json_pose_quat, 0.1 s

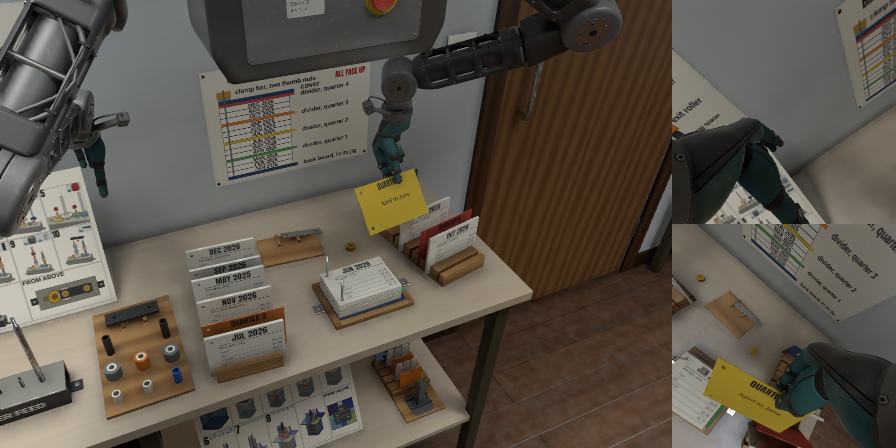R 153 -241 218, -55 -7 -83, 83 3 -55, 0, tips 14 41 124, 25 52 126, 5 53 125, -10 42 56. L 283 347 295, 0 0 -100, -100 0 0, 96, tips 15 12 123, 21 -106 124, 4 -106 125, -13 -107 122. Base. Camera -777 295 915, 73 -31 -61, -39 -92 0
{"right": {"position": [0.153, -0.241, 0.218], "rotation": [0.181, -0.658, -0.696, 0.224], "gripper": 0.000, "thumb": [0.014, 0.041, 0.124], "index": [0.025, 0.052, 0.126], "middle": [0.005, 0.053, 0.125], "ring": [-0.010, 0.042, 0.056]}, "left": {"position": [0.283, 0.347, 0.295], "rotation": [0.000, -0.707, 0.707, 0.001], "gripper": 0.096, "thumb": [0.015, 0.012, 0.123], "index": [0.021, -0.106, 0.124], "middle": [0.004, -0.106, 0.125], "ring": [-0.013, -0.107, 0.122]}, "base": [0.000, 0.000, 0.000]}

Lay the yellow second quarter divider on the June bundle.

{"right": {"position": [0.141, -0.219, 0.210], "rotation": [0.232, -0.651, -0.662, 0.289], "thumb": [0.017, 0.063, 0.115], "index": [0.021, 0.040, 0.121], "middle": [0.005, 0.044, 0.119]}, "left": {"position": [0.284, 0.347, 0.295]}}
